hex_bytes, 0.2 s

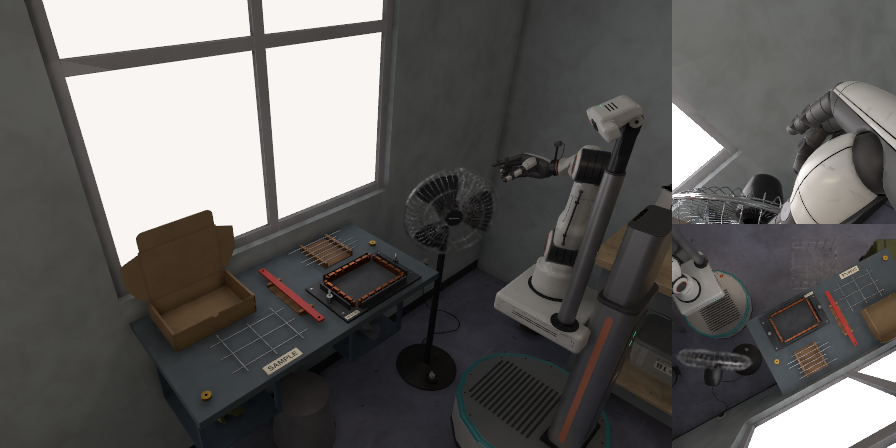R 689 790 1760, -93 38 1, 3 4 100, 110, tips 21 -16 175, 24 147 177, 7 85 155, -17 90 162, -36 110 155. Base. Camera 1101, 0 51 86, 100 0 0

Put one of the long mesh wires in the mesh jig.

80080080080080080048B80080080080080080080C7DC75E8007B462D80673C554800800800
